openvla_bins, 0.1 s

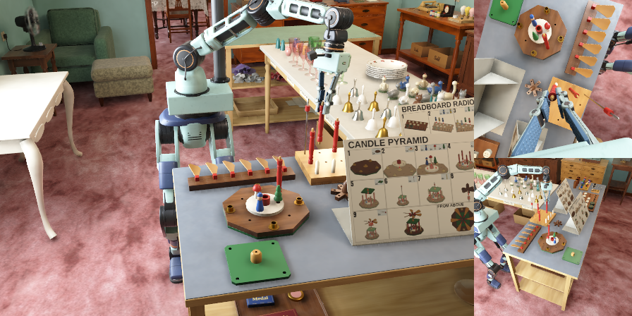R 284 -168 1448, -11 93 35, -69 -33 65, 16. Base. Camera 794, -2 -89 -45

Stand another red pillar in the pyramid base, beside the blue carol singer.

114 129 114 128 121 124 16 128 128 128
